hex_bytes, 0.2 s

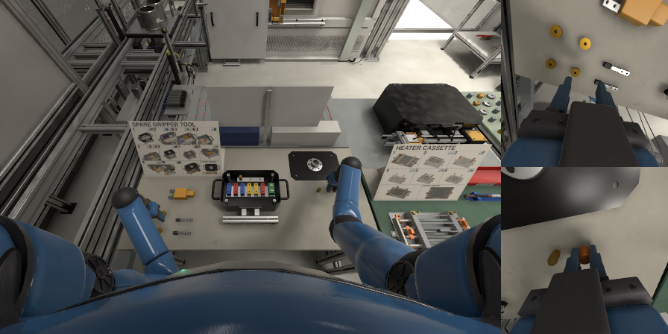R 410 879 415, 0 100 0, 100 0 0, 21. L -399 795 237, 0 100 0, 98 0 18, 48. Base. Head 0 58. Camera 906, 0 85 53, 100 0 0

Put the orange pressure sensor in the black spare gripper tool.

800800800800800800E668008008008008008007D4800800800800800
